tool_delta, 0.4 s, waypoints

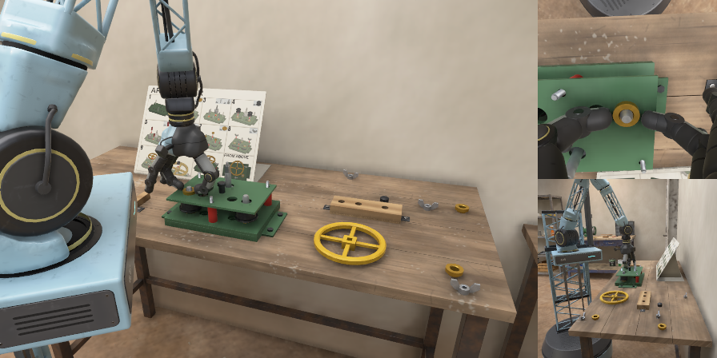R -208 428 908, 0 100 1, -91 -1 41, 35, tips 0 -31 158, 30 103 172, 0 27 160, -30 102 172. Base. Camera 510, 0 40 92, 100 1 0

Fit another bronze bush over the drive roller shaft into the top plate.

R500500498500500500501t500500500i500521485m500501500r500522485 B500500500
